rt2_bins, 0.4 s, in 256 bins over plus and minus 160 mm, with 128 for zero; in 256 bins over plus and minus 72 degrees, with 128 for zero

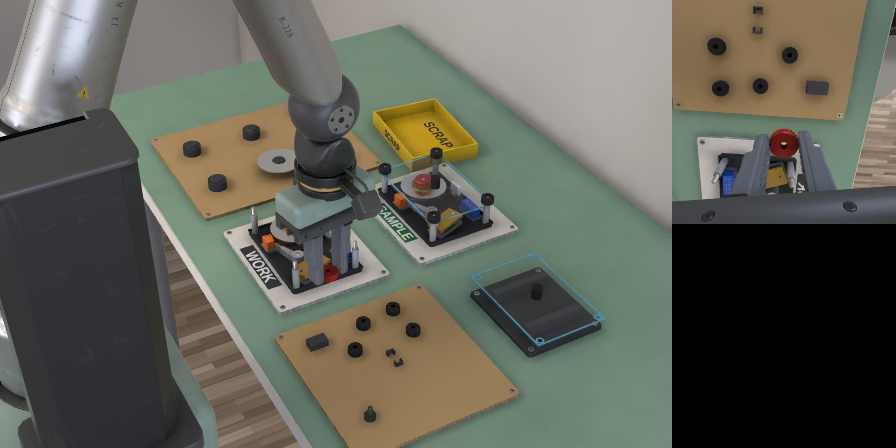R 71 -321 886, 0 0 -100, -16 99 1, 25. Base. Camera -770 95 1657, 71 -36 -60, -46 -89 -2

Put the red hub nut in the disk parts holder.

0 52 143 114 128 128 38 221 128 128 128
